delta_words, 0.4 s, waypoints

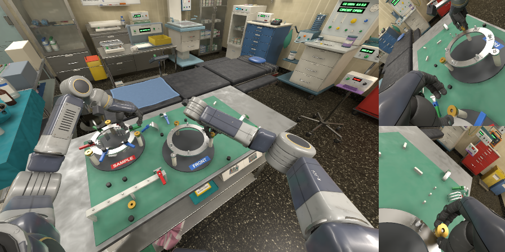R 105 501 478, 0 100 1, 81 -1 59, 14, tips 6 33 122, 25 57 123, 5 67 126, -10 43 56, -22 41 51. L -249 426 460, 0 100 0, -82 0 -58, 40, tips 15 -19 124, 24 -74 125, 6 -74 125, -10 -40 66, -22 -39 60. Base. Camera 605, 0 68 73, 100 0 0

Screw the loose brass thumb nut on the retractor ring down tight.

R right 3 up 2 near 1 cw 1 open 4t500497500i500502500m505502500r500500500l501500500 L right 0t500500500i500499500m500500500r500500500l500500499 B500500500
